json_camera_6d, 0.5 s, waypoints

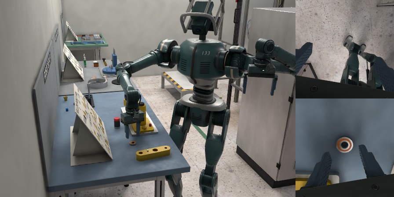R -77 185 1503, -1 94 35, -88 16 -45, 50. L 503 -31 1339, -1 94 35, -98 -8 18, 110. Base. Camera 1608, 0 -94 -35
{"right": {"position": [-0.077, 0.185, 1.503], "rotation": [0.481, 0.312, -0.819, -0.876, 0.163, -0.453], "gripper": 0.050}, "left": {"position": [0.503, -0.031, 1.339], "rotation": [-0.197, 0.346, -0.917, -0.980, -0.076, 0.182], "gripper": 0.110}, "base": [0.000, 0.000, 0.000]}

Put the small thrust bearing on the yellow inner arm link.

{"right": {"position": [-0.077, 0.224, 1.518], "rotation": [0.488, 0.312, -0.815, -0.873, 0.167, -0.459], "gripper": 0.050}, "left": {"position": [0.503, -0.032, 1.339], "rotation": [-0.198, 0.345, -0.917, -0.980, -0.076, 0.182], "gripper": 0.110}, "base": [0.000, 0.000, 0.000]}
